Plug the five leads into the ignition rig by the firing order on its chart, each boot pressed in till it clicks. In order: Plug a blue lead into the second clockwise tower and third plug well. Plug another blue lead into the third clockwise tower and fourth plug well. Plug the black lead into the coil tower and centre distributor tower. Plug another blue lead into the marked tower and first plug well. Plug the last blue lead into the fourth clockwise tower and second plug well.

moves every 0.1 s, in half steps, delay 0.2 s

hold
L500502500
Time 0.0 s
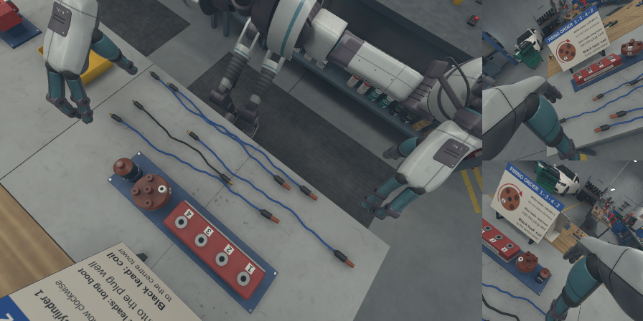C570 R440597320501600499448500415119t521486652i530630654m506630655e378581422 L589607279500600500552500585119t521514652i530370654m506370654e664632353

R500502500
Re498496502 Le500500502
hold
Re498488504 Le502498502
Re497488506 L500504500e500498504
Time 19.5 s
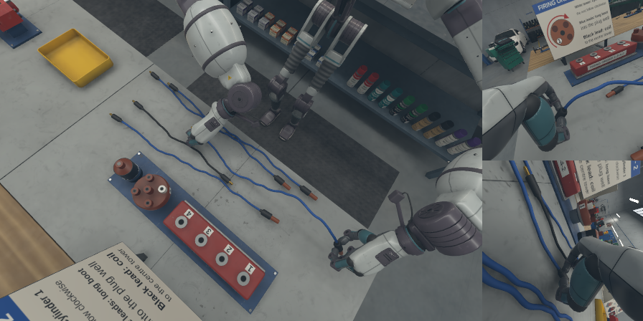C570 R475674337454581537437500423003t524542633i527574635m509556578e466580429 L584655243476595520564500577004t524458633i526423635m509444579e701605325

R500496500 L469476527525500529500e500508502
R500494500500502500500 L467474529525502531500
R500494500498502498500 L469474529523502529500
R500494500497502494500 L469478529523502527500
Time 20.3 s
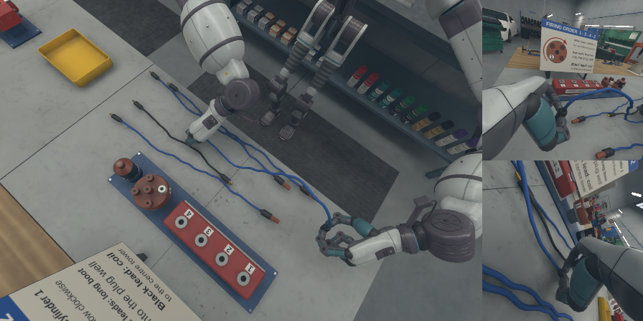C570 R476673336462587533435500424003t524542633i527574635m509556578e463580434 L570644255445569547565500576004t524458633i526423635m509444579e700611326

R496496502475502471500t501507497i501493497e465512567 L476486520514500516500t501496499i501505497
R498496502475502471500t501509496i501492496 L474486519513502515500
R498498500475500469500t502510495i502491495 L474488519513502515500
R498498500475500469500t502512495i502490495 L474488519513500513500
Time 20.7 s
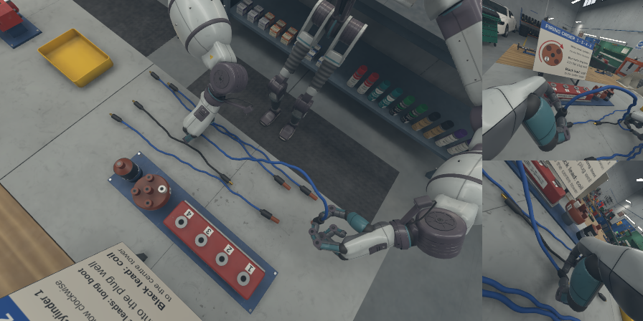C570 R476672336478596519434500425003t524542633i527573635m509556578e458582443 L565640259439559553565500576005t525459633i526423635m509444579e699614327

R494494497473500469500t502513494i502489494e475520566 L472488519511500511500e494510501
R492492495473500471500 L468488521507500509500e490508497
R493488493475500471500i502488494 L464490518505500507500e486508497
R493488491475500469500 L462492518504500504500e484508496
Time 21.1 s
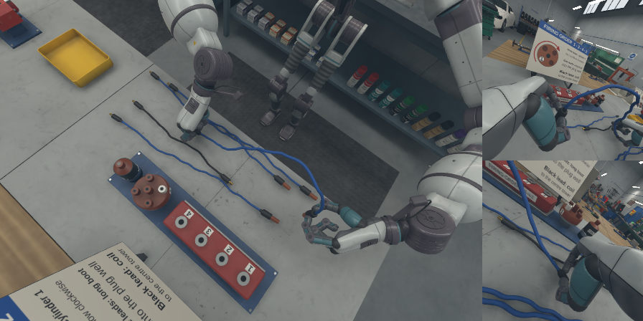C570 R476671334499600501434500425002t524542634i527573635m509556578e452586457 L559637264434549558566500575005t525459633i526423635m509444579e697617327

R489486489473500469500 L462494516502500504500e484504494
R489488489473500469500 L462496516502498502500e484506494
R489484489475498469500 L460494516e482504494
R487474485475498471500 L456494518e477502492
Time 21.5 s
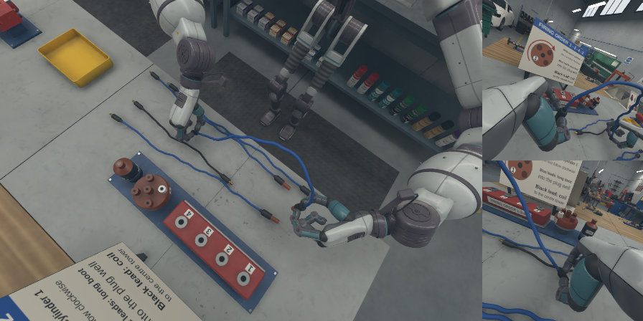C570 R475668332520596483434500425002t524542634i527573635m509556578e449590469 L551635267433545558566500575005t525459633i526423635m509444579e694619326

R484466480475500471500 L450498515498498498500
R482460476473500469500 L444504514494498495500
R479452472473498469500 L436504516493498493500t500495498i501506497
R477446471475498471500 L432508517493498491500i501505498
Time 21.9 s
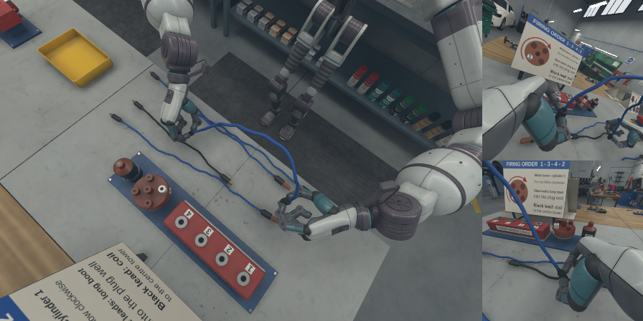C570 R473660327542584465435500424002t524542634i527573635m509556578e448595478 L539635271433547557565500576005t525459633i526423635m509444579e687619323

R477436468477498471500e500496504 L426512519491498489500i501506497
R475432465477498471500e500494498 L422520520489498489500t501494498i501507497
R479440470480500478500 L430520519491498491500t501492497i501508496
R484458480487500485500t502512495i502489495 L448518515493498493500t501491497i502510496
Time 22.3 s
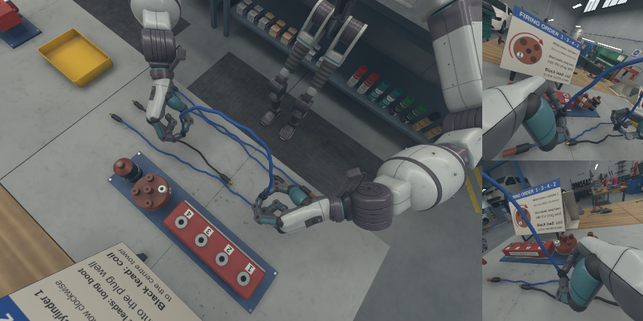C570 R469648320556569454437500423002t524542634i527573635m509556578e448595479 L526637274435554554564500577005t524459633i526423635m509445579e679618320

R493474489493500491500t502513494i502488494 L471510507496498496500t501490496i502511495
Rt502509496i502492496 Lt501489495i502512494
Rt501506497i501495497 Lt501491496i502510495
Lt501495498i501507497
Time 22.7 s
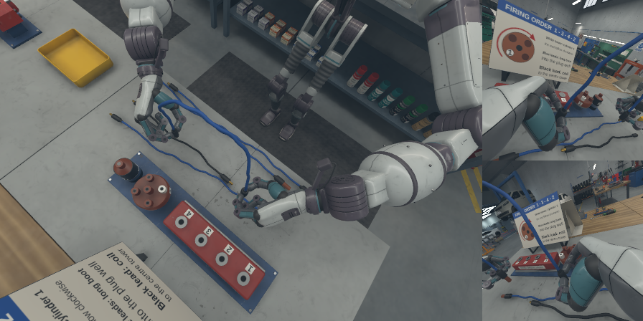C570 R466640316563559449437500422002t524542634i527573635m509556578e448596478 L516641277437558552563500577004t524458633i526423635m509445579e670618318

Lt501496499i501505498
hold
hold
hold
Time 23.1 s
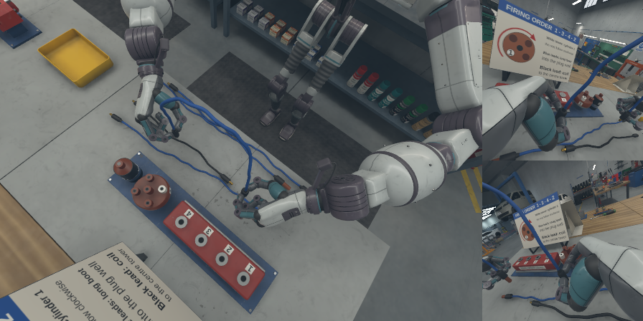C570 R467640316563559449437500423003t524542634i527573635m509556578e448596479 L517641277437558551563500577005t525459633i526423635m509445579e670618318

R495500487500502500500 L498502502500496500500
R487500475500506500500 L492506503500490500500e504488496
R475502453500512500500 L486514503500482500500
R462502436500518500500e510490445 L479518504500476500500
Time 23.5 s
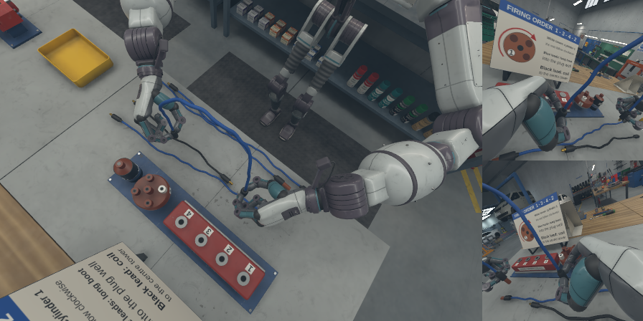C570 R466640315562559448436500423003t524542634i527573635m509556578e448596478 L516641277436558550562500579005t525459633i526423635m509445579e670618318

R457502425498520500500t501507497i501494497e515492433 L475522506500472500500t501495498i501506497
R454500421498522500500t501508497i501493497e519498430 L473520507500472500500
R452500421500524502500t501509496i501491496e524506426 L471520509500472500500t501493497i501507496
R452502421500524502500t501511495i502490495e526512424 L471524509500470500500t501492497i502508496
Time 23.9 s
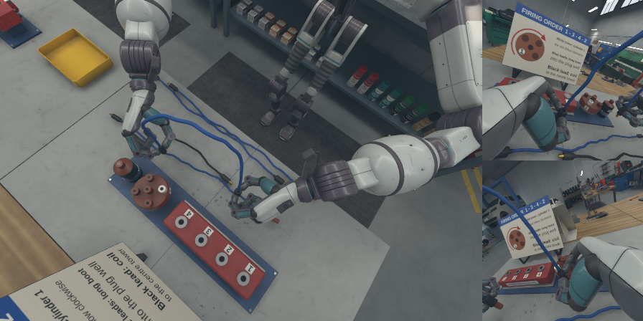C570 R458640301556558441427501431002t524542634i527573635m509556578e450595467 L511645277429559538547499588005t525459633i526423635m509444579e671616317

R454502423500522500500t501512495i502489494e530514425 L473522507500470502500t501491496i502509495
R457502427500522500500t502513494i502488493e533514431 L475520506500472502500t501490496i502511495
R467498444498518502500e528510445 L479512504500478502500t501489495i502512494
R480500464498512502500i502488494 L485508505500486500500
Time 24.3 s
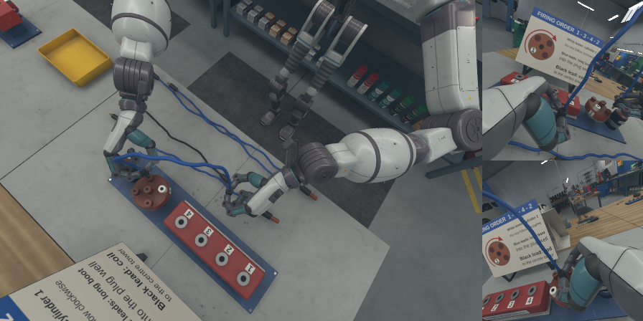C570 R448641285547558433418502443002t524542634i527573635m509556578e456596451 L506650278422558523528499596004t525458633i527423635m509444579e667624319

R488500483 L494504503500492500500t501491496i502510495
Lt501492497i501509496
Rt502509496i502491495 Lt500496499i500506498m500499499
Rt501506498i501494497
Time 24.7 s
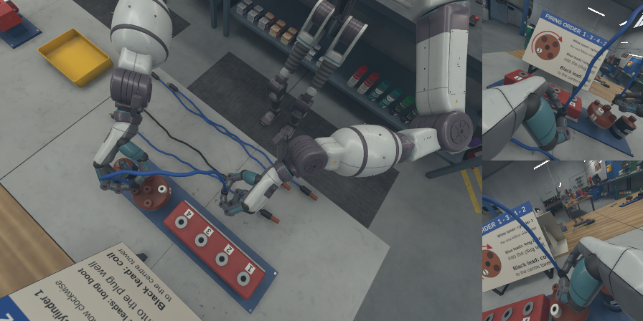C570 R444641278542557430414501449002t524542634i527573635m509556578e460598443 L503651278420558516519499598004t525458633i527423635m509444579e663631322

Li501505497
hold
hold
hold
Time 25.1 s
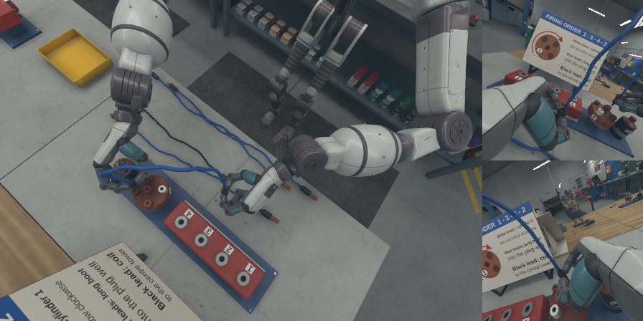C570 R444641278542557430414500449003t524542634i527573635m509556578e460598443 L503651278420558516519499598005t525459633i526423635m509444578e663631322

R505500494
R509500489
R516502478
R519504470
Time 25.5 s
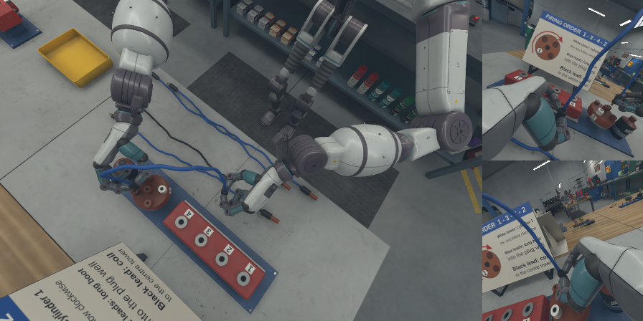C570 R444641277542557430414500449002t524542634i527573635m509556578e461598442 L503651278420558516519499598005t525459633i526423635m509444578e663631322

R522506464498502498500
R522506466
R517508476498500500500
R510508485
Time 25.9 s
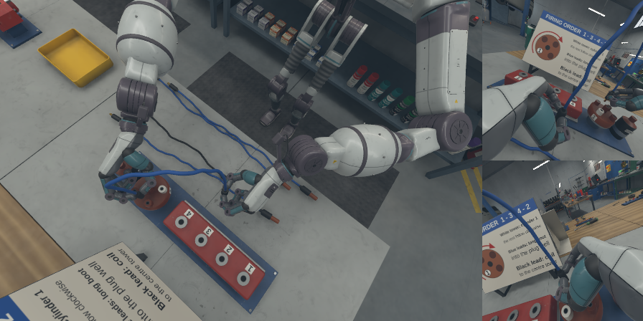C570 R449642270542556429414501449002t524542634i527573635m509556578e465600435 L503651278420558516518499598005t525459633i526423635m509444578e663631322

R503512494
R500512498e502500498
R500514500
R500512500
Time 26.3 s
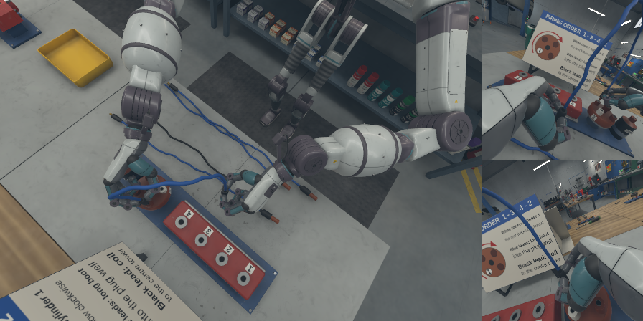C570 R450645268543556429414501449002t524542634i527573635m509556578e466601433 L503651278420558516519499598005t525459633i526423635m509444578e663631322

R500510500
R500506500
Rt501507497
Rt501509496i502492496
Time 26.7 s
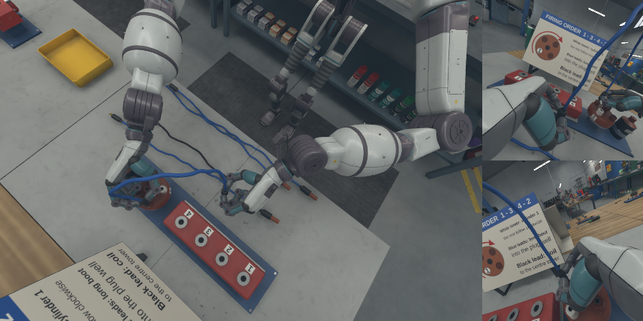C570 R450646268542556429414500449002t524542634i527573635m509556578e466602433 L503651278420558516519499598005t525459633i526423635m509444578e663631322

Rt501510495i502491495
Rt501511495i502490495
R500504500t501512495i502489494
Rt501513494
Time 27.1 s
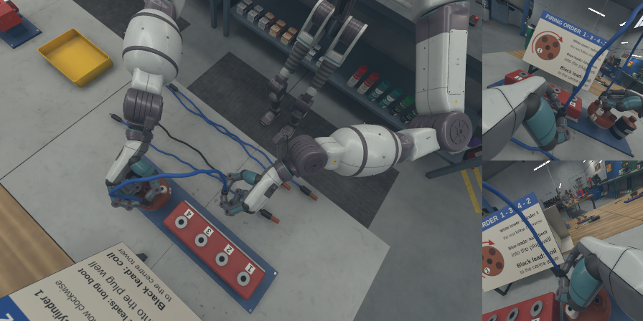C570 R450646268542556429414500449002t524542634i527573635m509556578e466602433 L503651278420558516519499598005t525459633i526423635m509444578e663631322

Ri502488493
R500506498t502518491i503483490m500500501
R500510498t502520490i503482489
R500514500
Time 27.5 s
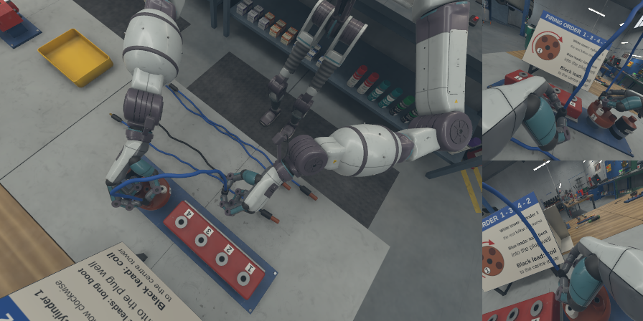C570 R450646268542556429414500449002t524542634i528573635m509556578e466602433 L503651278420558516519499598005t525459633i526423635m509444578e663631322

R500518500
R500514498
R500516500
R502518498
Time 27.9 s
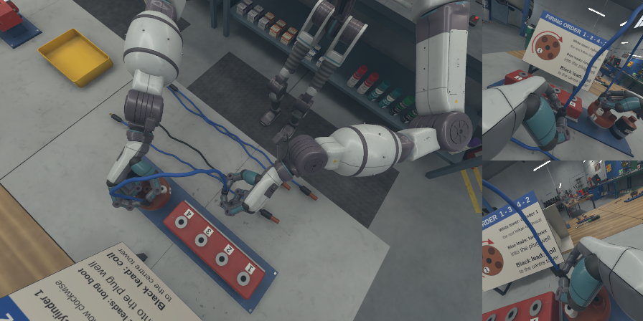C570 R450647268542556429414500449002t524542634i527573635m509556579e467603432 L503651278420558516519499598005t525459633i526423635m509444578e663631322

R502520498
R502520498
R502522498
R502524498
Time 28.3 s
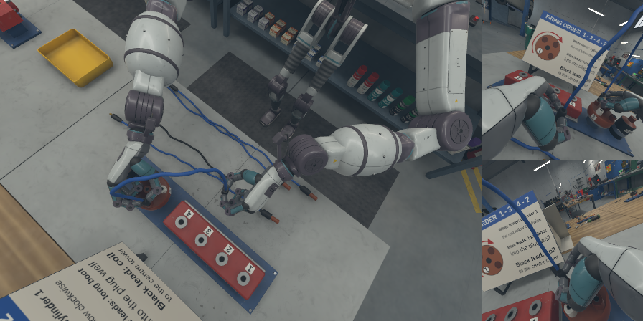C570 R450648268542556429414500449002t525542634i527573634m509556579e467603432 L503651278420558516519499598005t525459633i526423635m509444578e663631322

R502526496
R502528496
R502524496
hold
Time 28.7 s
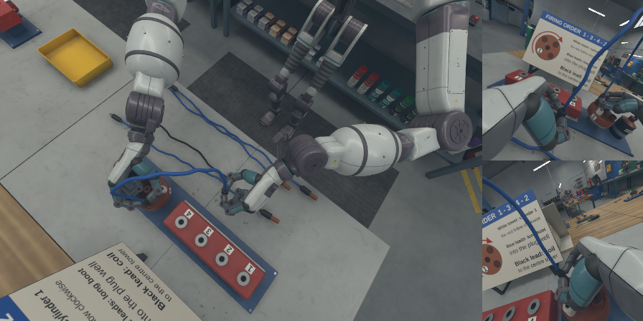C570 R450649268542556429414500449002t526542634i527573634m509556579e467604432 L503651278420558516519499598005t525459633i526423635m509444578e663631322

Rt501521488i503483491
R502524496
hold
hold
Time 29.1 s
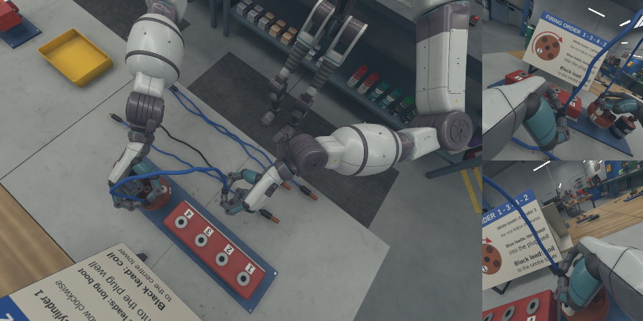C570 R450650268542556429414500449002t527541634i536571634m509556578e467605432 L503651278420558516519499598005t525459633i526423635m509444578e663631322

Rt500521489i492487493
hold
hold
Ri504481489
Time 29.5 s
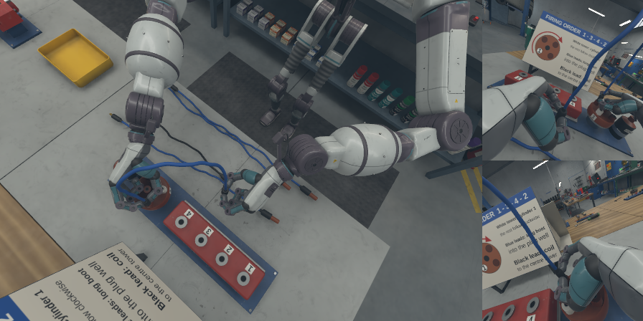C570 R450650268543556429414501449002t525542633i531572635m509556578e467604432 L503651278420558516519499598005t525459633i526423635m509444578e663631322

hold
Ri504480488
hold
hold
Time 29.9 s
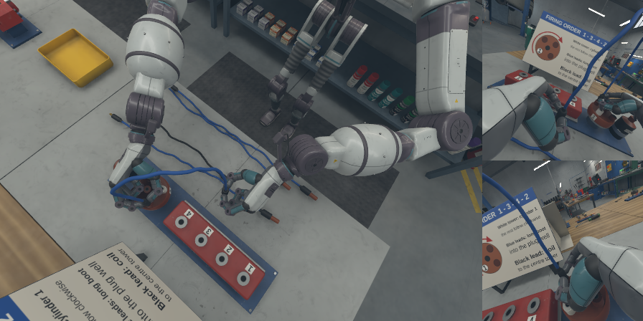C570 R450650268543556429414500449002t525542633i527574636m509556578e467604432 L503651278420558516519499598005t525459633i526423635m509444578e663631322

hold
Rt500520490m500500501
hold
hold
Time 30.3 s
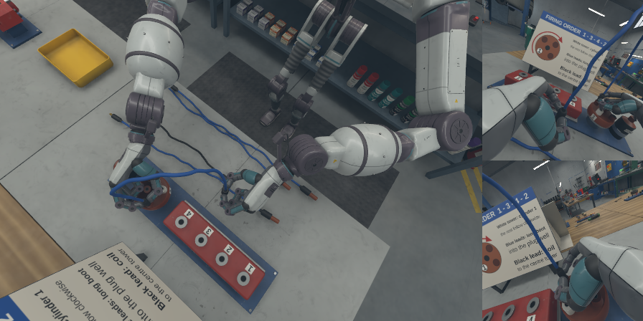C570 R450650268543556429414501449002t526542633i529573636m509556578e467604432 L503651278420558516519499598005t525459633i526423635m509444578e663631322

R500514496
R500510496t499515493i501485491
R500506496t500505498i500495497
R500502496t500499500i501500500m500500501
Ri501501500m500501500
